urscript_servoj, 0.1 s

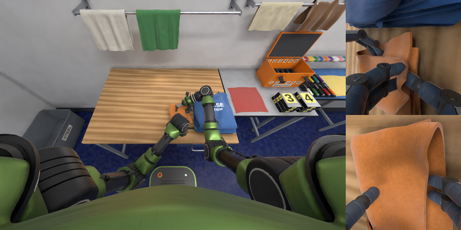R joints -1 17 86 61 -101 96, 561 -68 860, -1 34 -94, 14 -93 -34, 65, tips 0 -42 146, 12 40 147, -12 41 147. L joints -43 1 112 5 -105 37, 452 -82 870, 67 -21 -71, -73 0 -68, 0, tips 0 5 142, 12 -6 144, -12 -7 144. Torso joints 609. Base. Head 0 60. Camera 100 -1 1598, 50 0 -87, 0 -100 0
servoj([-0.0243, 0.3048, 1.4984, 1.0674, -1.7572, 1.6825]) # right
rq_move(123) # right
set_thumb([0.000, -0.042, 0.146]) # right
set_index([0.012, 0.040, 0.147]) # right
set_middle([-0.012, 0.041, 0.147]) # right
servoj([-0.7565, 0.0171, 1.9623, 0.0867, -1.8342, 0.6465]) # left
rq_move(255) # left
set_thumb([0.000, 0.005, 0.142]) # left
set_index([0.012, -0.006, 0.144]) # left
set_middle([-0.012, -0.007, 0.144]) # left
set_torso([0.609])
set_base([0.000, 0.000, 0.0000])
set_head([-0.0016, 1.0491])

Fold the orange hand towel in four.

servoj([-0.0240, 0.3051, 1.4970, 1.0680, -1.7567, 1.6817]) # right
rq_move(122) # right
set_index([0.012, 0.041, 0.147]) # right
set_middle([-0.012, 0.042, 0.147]) # right
servoj([-0.8154, -0.0128, 1.9689, 0.0291, -1.7639, 0.6797]) # left
set_thumb([0.000, -0.019, 0.126]) # left
set_index([0.012, 0.014, 0.133]) # left
set_middle([-0.012, 0.013, 0.133]) # left
set_base([0.000, 0.000, 0.0002])
